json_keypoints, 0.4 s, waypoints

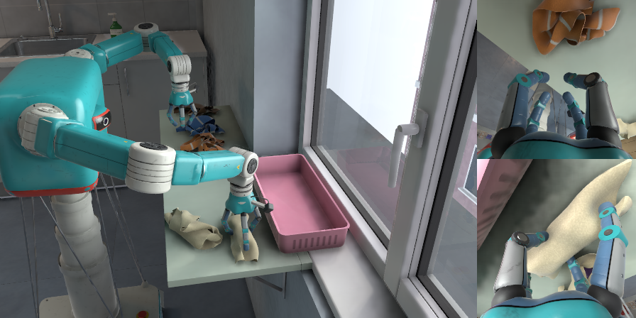R 510 -317 24, -1 0 -100, -100 2 1, 38, tips 0 -25 123, 79 0 120, 0 27 124, -79 0 120. L 388 211 138, -2 0 -100, 100 -1 -2, 34, tips 0 24 123, 24 0 123, 0 -24 123, -24 0 123. Base. Camera 335 -1285 768, 15 87 -47, 98 -18 -1
{"right": {"points": [511.1, -316.6, 144.1, 539.4, -317.7, 23.9, 481.5, -316.7, 24.3], "thumb": [0.0, -24.6, 123.3], "index": [78.9, 0.0, 120.1], "middle": [0.0, 26.7, 123.8], "ring": [-79.0, 0.0, 120.2]}, "left": {"points": [390.2, 211.4, 257.9, 415.2, 211.0, 137.4, 360.9, 211.3, 138.4], "thumb": [0.0, 23.9, 122.8], "index": [23.7, 0.0, 123.3], "middle": [0.0, -23.8, 123.5], "ring": [-23.9, 0.0, 122.9]}, "base": [0.0, 0.0, 0.000]}

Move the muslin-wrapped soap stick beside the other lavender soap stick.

{"right": {"points": [511.1, -316.6, 144.4, 551.1, -317.8, 24.2, 469.8, -316.5, 24.7], "thumb": [0.0, -36.8, 123.3], "index": [95.5, 0.0, 109.3], "middle": [0.0, 36.6, 123.2], "ring": [-95.8, 0.0, 109.1]}, "left": {"points": [390.1, 211.5, 257.9, 415.2, 211.1, 137.4, 360.8, 211.4, 138.4], "thumb": [0.0, 24.0, 122.8], "index": [23.9, 0.0, 123.2], "middle": [0.0, -23.9, 123.4], "ring": [-24.0, 0.0, 122.9]}, "base": [-0.1, 0.0, 0.000]}
